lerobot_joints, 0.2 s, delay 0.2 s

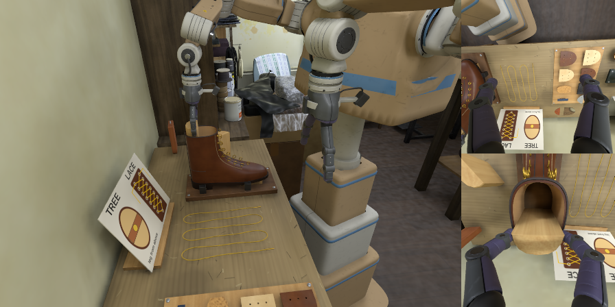R joints 109 15 -125 79 -63 20 85, 475 -218 264, 6 -1 -100, 35 94 1, 67, tips 0 -43 146, 0 41 147. L joints 111 31 -97 120 -84 17 69, 332 210 335, 0 -1 -100, 35 94 -1, 126, tips 0 75 146, 0 -74 147. Torso joints 667. Base. Camera 689 585 642, -34 -79 -51, -91 42 -5
{"right_j1.pos": 108.7, "right_j2.pos": 15.4, "right_j3.pos": -125.2, "right_j4.pos": 79.1, "right_j5.pos": -62.6, "right_j6.pos": 19.6, "right_j7.pos": 84.6, "right_grip.pos": 53, "right_thumb_x.pos": 0.0, "right_thumb_y.pos": -42.7, "right_thumb_z.pos": 145.7, "right_index_x.pos": 0.0, "right_index_y.pos": 41.1, "right_index_z.pos": 146.5, "left_j1.pos": 111.0, "left_j2.pos": 31.2, "left_j3.pos": -97.5, "left_j4.pos": 120.2, "left_j5.pos": -83.6, "left_j6.pos": 16.9, "left_j7.pos": 68.6, "left_grip.pos": 100, "left_thumb_x.pos": 0.0, "left_thumb_y.pos": 74.6, "left_thumb_z.pos": 146.0, "left_index_x.pos": 0.0, "left_index_y.pos": -74.0, "left_index_z.pos": 146.6, "t1.pos": 666.9, "forward.pos": 0.0, "left.pos": 0.0, "turn_left.pos": 0.0}

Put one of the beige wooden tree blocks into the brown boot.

{"right_j1.pos": 108.7, "right_j2.pos": 15.5, "right_j3.pos": -125.2, "right_j4.pos": 79.3, "right_j5.pos": -62.6, "right_j6.pos": 19.5, "right_j7.pos": 84.7, "right_grip.pos": 73, "right_thumb_x.pos": 0.0, "right_thumb_y.pos": -61.5, "right_thumb_z.pos": 145.6, "right_index_x.pos": 0.0, "right_index_y.pos": 60.0, "right_index_z.pos": 146.6, "left_j1.pos": 111.0, "left_j2.pos": 31.2, "left_j3.pos": -97.5, "left_j4.pos": 120.2, "left_j5.pos": -83.6, "left_j6.pos": 16.9, "left_j7.pos": 68.6, "left_grip.pos": 100, "left_thumb_x.pos": 0.0, "left_thumb_y.pos": 74.6, "left_thumb_z.pos": 146.0, "left_index_x.pos": 0.0, "left_index_y.pos": -74.0, "left_index_z.pos": 146.6, "t1.pos": 666.9, "forward.pos": 0.1, "left.pos": 0.0, "turn_left.pos": 0.0}
